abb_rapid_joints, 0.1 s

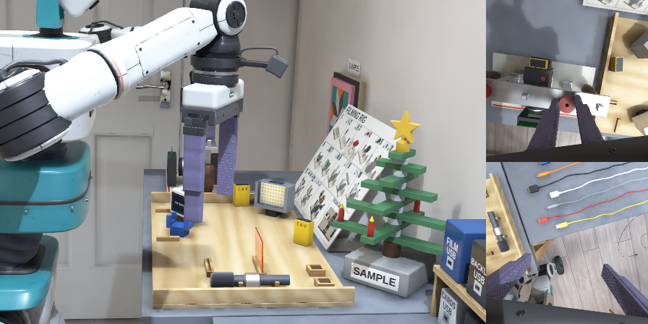R joints 133 82 -105 117 -72 111 -117, 329 -389 253, 0 0 -100, -42 -91 0, 128. L joints 124 77 -117 94 -82 96 -149, 419 479 172, 0 0 -100, 26 -97 0, 27. Torso joints 383. Base. Camera 219 -1315 535, 16 96 -24, 99 -15 5
T_ROB_R: MoveAbsJ [132.5,81.8,-104.8,117.2,-71.5,111.4,-116.9], vmax, fine, tool0;
T_ROB_R: g_MoveTo 128.0;
T_ROB_L: MoveAbsJ [124.5,77.4,-117.5,94.3,-82.4,95.5,-149.4], vmax, fine, tool0;
T_ROB_L: g_MoveTo 27.0;
Set_torso [382.9];
Set_base [0.0,0.0,0.0];

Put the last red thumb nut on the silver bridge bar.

T_ROB_L: MoveAbsJ [123.6,77.2,-116.7,94.3,-82.7,95.8,-159.2], vmax, fine, tool0;
T_ROB_L: g_MoveTo 42.0;
